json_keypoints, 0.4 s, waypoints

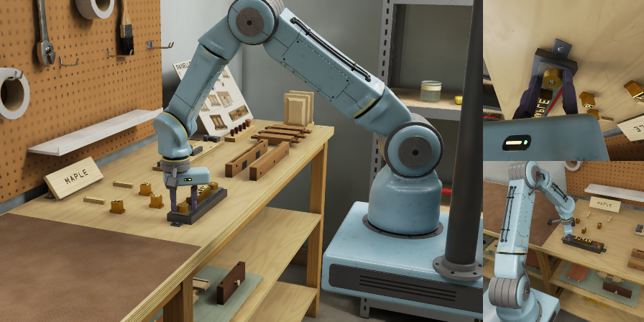R 574 42 38, 0 0 -100, 83 56 0, 35. Base. Camera -49 1279 551, 33 -90 -28, -94 -35 1
{"arm": {"points": [573.9, 41.9, 157.9, 550.8, 26.2, 37.9, 596.6, 57.4, 37.8]}, "base": [0.0, 0.0, 0.000]}

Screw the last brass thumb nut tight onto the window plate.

{"arm": {"points": [560.6, 48.8, 157.9, 559.0, 21.8, 37.7, 561.2, 77.2, 38.0]}, "base": [0.0, -0.2, 0.000]}
